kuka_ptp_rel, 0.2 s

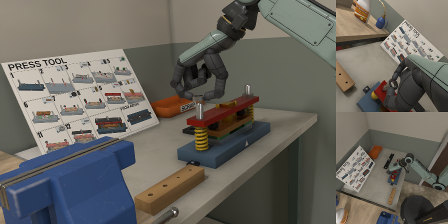R joints -38 -6 130 15 -88 -21, 358 308 147, 2 2 -100, 45 89 3, 13, tips 23 34 128, 23 78 131, 8 54 76, -14 52 67. Torso joints 752. Base. Camera -358 383 306, 97 0 -24, -2 -100 -8

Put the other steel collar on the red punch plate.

PTP_REL {A1 -0.12, A2 -0.34, A3 -0.56, A4 0.12, A5 0.82, A6 0.01}
GRIP(0.0)
